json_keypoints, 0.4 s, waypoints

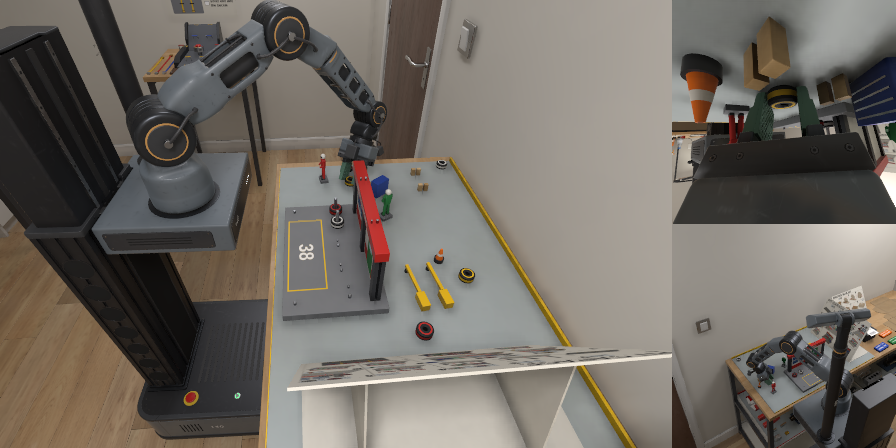R 463 175 30, -30 -41 -86, 80 -60 1, 32. Base. Camera 375 -661 609, 4 74 -67, 100 -5 1
{"arm": {"points": [498.8, 223.2, 134.1, 442.6, 190.1, 30.2, 483.8, 158.9, 30.7]}, "base": [0.0, 0.0, 0.000]}

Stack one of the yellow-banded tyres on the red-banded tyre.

{"arm": {"points": [485.4, 219.0, 156.0, 444.8, 173.4, 52.1, 461.9, 162.3, 52.3]}, "base": [0.1, 0.0, 0.000]}
